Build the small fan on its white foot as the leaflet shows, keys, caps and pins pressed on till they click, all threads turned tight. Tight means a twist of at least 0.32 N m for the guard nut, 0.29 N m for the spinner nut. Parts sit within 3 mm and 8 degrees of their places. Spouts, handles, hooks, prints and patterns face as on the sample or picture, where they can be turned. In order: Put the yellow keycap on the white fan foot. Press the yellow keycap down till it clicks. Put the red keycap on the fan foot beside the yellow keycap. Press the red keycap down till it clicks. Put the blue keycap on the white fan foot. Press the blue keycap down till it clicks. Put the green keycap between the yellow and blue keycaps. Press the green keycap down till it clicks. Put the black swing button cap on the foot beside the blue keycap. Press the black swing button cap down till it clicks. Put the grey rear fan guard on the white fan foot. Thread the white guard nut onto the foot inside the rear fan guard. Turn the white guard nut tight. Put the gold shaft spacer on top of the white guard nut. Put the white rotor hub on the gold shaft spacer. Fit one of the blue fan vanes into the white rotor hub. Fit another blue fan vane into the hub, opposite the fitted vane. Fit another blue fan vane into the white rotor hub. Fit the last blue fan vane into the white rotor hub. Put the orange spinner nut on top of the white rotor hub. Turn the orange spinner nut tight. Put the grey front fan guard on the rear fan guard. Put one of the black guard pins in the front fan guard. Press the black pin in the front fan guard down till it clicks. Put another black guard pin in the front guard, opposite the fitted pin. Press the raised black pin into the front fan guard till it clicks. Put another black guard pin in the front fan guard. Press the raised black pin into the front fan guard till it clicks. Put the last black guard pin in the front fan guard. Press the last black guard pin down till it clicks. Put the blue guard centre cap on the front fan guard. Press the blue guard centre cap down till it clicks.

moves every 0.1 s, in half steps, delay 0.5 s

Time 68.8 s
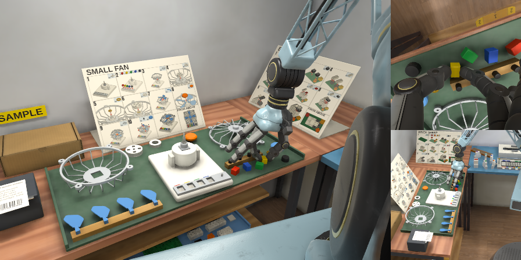C528 R559634457489599498402489485013t500480676i530612668m500516678r470612668e584472391

R432456454500488500500
R418472446500488500500
R411484441498488499500
R409494441498486499500
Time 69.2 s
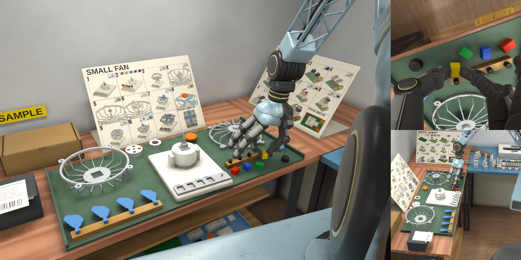C528 R558628457489599498402489484013t500480676i530604672m500516678r470604672e583468389

R408500438500486500500
R410500439500488500500
R410500439498488501500
R410500439498488501500
